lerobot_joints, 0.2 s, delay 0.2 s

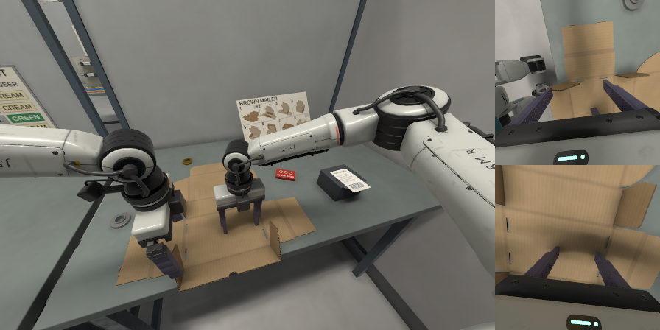R joints 104 24 -115 97 -80 69 -111, 455 -93 815, 1 0 -100, 0 -100 0, 89. L joints 118 24 -116 111 -73 69 -12, 405 80 889, 6 0 -100, 100 1 6, 128. Torso joints 290. Base. Camera 151 -25 1275, 78 -23 -59, -28 -96 0
{"right_j1.pos": 103.6, "right_j2.pos": 23.6, "right_j3.pos": -115.2, "right_j4.pos": 97.1, "right_j5.pos": -79.6, "right_j6.pos": 69.2, "right_j7.pos": -111.2, "right_grip.pos": 70, "left_j1.pos": 118.2, "left_j2.pos": 24.2, "left_j3.pos": -115.7, "left_j4.pos": 110.7, "left_j5.pos": -72.9, "left_j6.pos": 69.0, "left_j7.pos": -11.5, "left_grip.pos": 100, "t1.pos": 289.9, "forward.pos": 0.0, "left.pos": 0.0, "turn_left.pos": 0.0}

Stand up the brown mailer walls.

{"right_j1.pos": 102.2, "right_j2.pos": 23.4, "right_j3.pos": -116.0, "right_j4.pos": 96.9, "right_j5.pos": -80.4, "right_j6.pos": 68.1, "right_j7.pos": -112.0, "right_grip.pos": 70, "left_j1.pos": 117.6, "left_j2.pos": 22.2, "left_j3.pos": -117.1, "left_j4.pos": 102.2, "left_j5.pos": -75.9, "left_j6.pos": 67.8, "left_j7.pos": -16.5, "left_grip.pos": 100, "t1.pos": 288.8, "forward.pos": 0.1, "left.pos": 0.0, "turn_left.pos": 0.0}
